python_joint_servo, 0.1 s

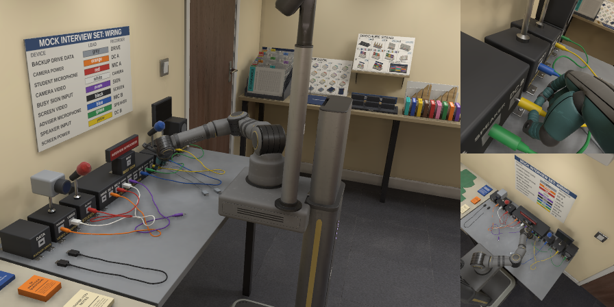R joints 55 93 74 89 43 -81 -36, 595 -154 29, 45 1 -89, 1 -100 -1, 1, tips 15 29 90, 16 47 91, 6 38 52. Torso joints 578. Base. Camera -293 1427 806, 31 -88 -36, -94 -34 4
arm.servo_j([0.959, 1.619, 1.293, 1.561, 0.743, -1.419, -0.627])
arm.gripper.move(0.001)
arm.move_thumb(0.015, 0.029, 0.090)
arm.move_index(0.016, 0.047, 0.091)
arm.move_middle(0.006, 0.038, 0.052)
torso.move(0.578)
base.move(0.000, 0.000, 0.000)

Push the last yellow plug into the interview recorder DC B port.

arm.servo_j([0.953, 1.617, 1.297, 1.553, 0.746, -1.420, -0.630])
arm.gripper.move(0.000)
arm.move_thumb(0.018, 0.045, 0.081)
arm.move_index(0.018, 0.033, 0.082)
